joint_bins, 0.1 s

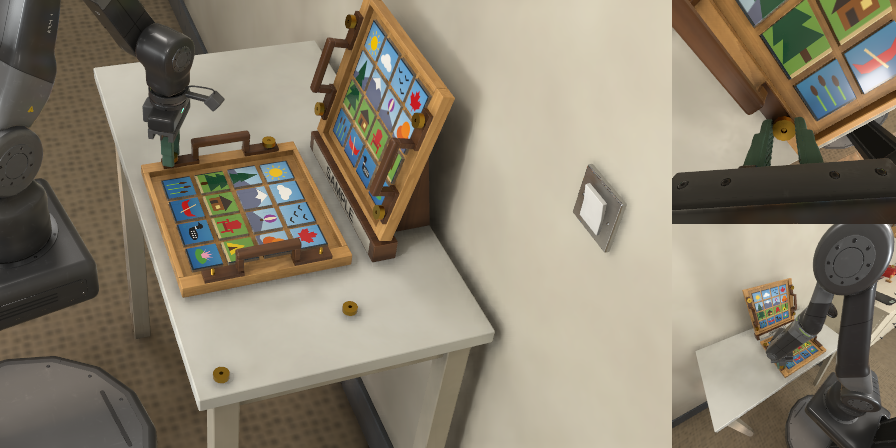R joints -22 32 117 0 31 63, 388 65 869, 0 0 -100, -65 -76 0, 23. Torso joints 455. Base. Camera -175 -1270 2019, 43 60 -67, 85 -52 8

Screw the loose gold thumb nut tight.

128 128 128 128 128 169 31 128 128 128 128
